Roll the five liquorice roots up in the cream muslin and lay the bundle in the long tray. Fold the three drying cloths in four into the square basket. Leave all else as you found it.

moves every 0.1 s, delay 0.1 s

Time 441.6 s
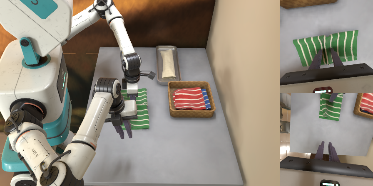C544 R488703407517598510598483499019e454649329 L492735473500600500503500400038e462639536

L500501500500500500495
hold
L500501500500500500496
hold
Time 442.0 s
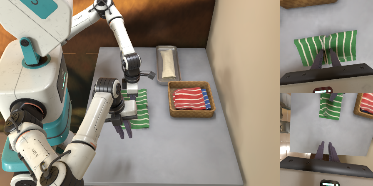C544 R488703407517598510598483499019e454649329 L492735473500600500503500400029e462639536

L500501500500500500496
hold
L500501500500500500496
hold
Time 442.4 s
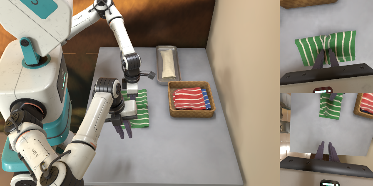C544 R488703407517598510598483499019e454649329 L492735473500600500503500400021e462639536

L500501500500500500495
hold
L500501499500500500496
hold
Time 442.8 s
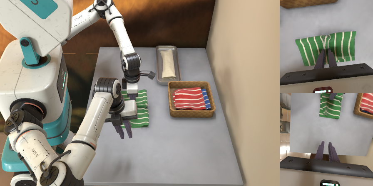C544 R488703407517598510598483499019e454649329 L492735473500600500503500400014e462639536

hold
L500501500500500500495
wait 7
L500501500500500500515
L500500500500500500533
hold
hold
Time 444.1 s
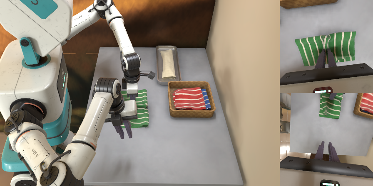C544 R488704407517598510598483499019e454649329 L492735473500600500503500400011e462639536

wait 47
L500500500500500500511
hold
L500498500
L500495499
